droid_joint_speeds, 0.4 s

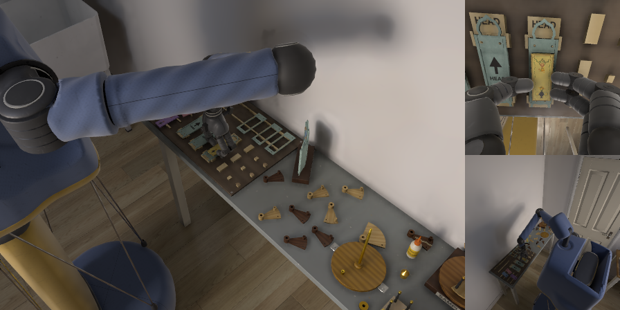R joints 93 26 -125 118 -59 -13 -98, 585 -94 825, 1 -1 -100, 10 -100 1, 27, tips 0 -27 159, 15 23 160, -15 24 160. Torso joints 795. Base. Camera 58 -1063 2033, 34 56 -75, 82 -57 -5

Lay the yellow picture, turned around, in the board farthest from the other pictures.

[-0.01, 0.00, 0.00, -0.01, 0.00, -0.01, 0.04, 0.92, 0.000, 0.000, 0.000, 0.000, 0.000, 0.000, 0.000, 0.000, 0.000, 0.000, 0.000, 0.000, 0.000]
